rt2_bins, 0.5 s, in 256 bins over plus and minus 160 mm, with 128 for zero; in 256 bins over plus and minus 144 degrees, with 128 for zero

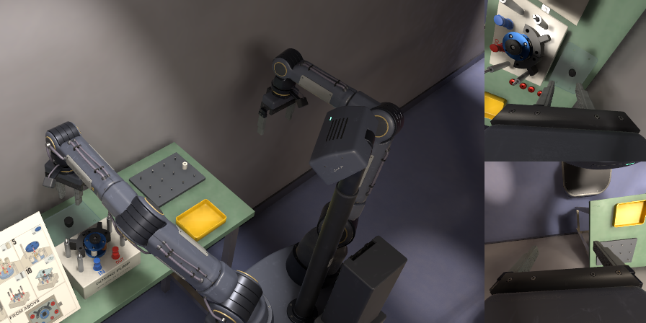R 396 -243 256, 0 0 -100, 0 100 0, 110. L 573 365 162, 0 0 -100, 90 43 0, 42. Base. Camera -464 889 1479, 46 -54 -71, -67 -73 12

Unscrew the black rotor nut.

0 128 128 128 128 128 128 0 45 134 125 128 128 78 158 128 128 128
